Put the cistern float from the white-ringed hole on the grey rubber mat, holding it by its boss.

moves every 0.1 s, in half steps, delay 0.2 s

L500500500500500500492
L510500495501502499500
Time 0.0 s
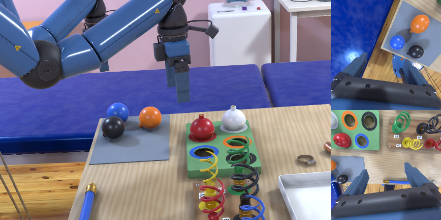C522 R499614551501600502519501402094e431578513 L441630668502600502520501402094e392596608

L523498486500506497485
L547498472501512496500
L570500461504516490492
L585500453505516486500
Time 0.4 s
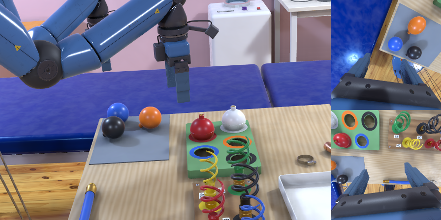C522 R499614551501600502519501402094e431578513 L445630666504600502516501401079e392596608

L595500448502516483493
L599500446502516480500
L597500445502512477492
L597498445500510476500
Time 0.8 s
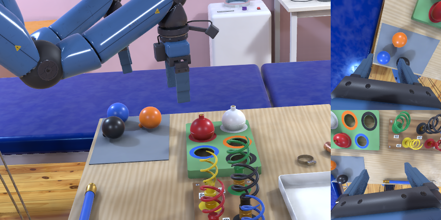C522 R499614551501600502519501402094e431578513 L467631654516599504503503400064e397596606

L599498446500508476493
L599500446499506475500
L599500446497506473492
L600502448496504475500
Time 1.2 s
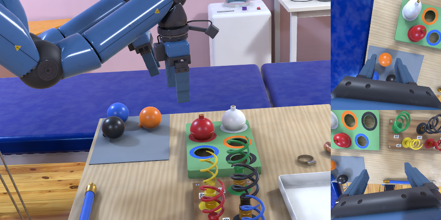C522 R499614551501600502519501402094e431578513 L489631642533594502497504400049e401595605

L599508449497504476500
L599514452497504479500
L597522455496502480500
L593530462496502483500
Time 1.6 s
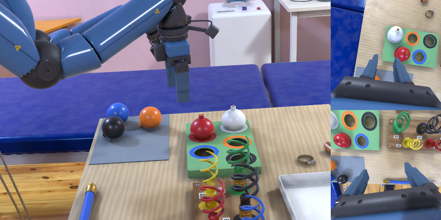C522 R499614551501600502519501402094e431578513 L511633631549587499494502400041e409593604

L585540468496502486500
L567540479
L543534490498500496500
L521522497
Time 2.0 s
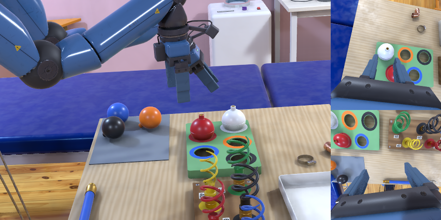C522 R499614551501600502519501402094e431578513 L529641624556583496493500400041e420588604

L506508500
hold
hold
L501502501
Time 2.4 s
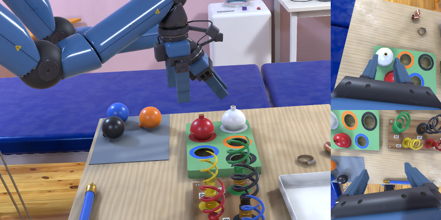C522 R499614551501600502519501402094e431578513 L532644624557582496493500400041e422587605

L511514499
L520526499500502500488
L528536498
L531540498
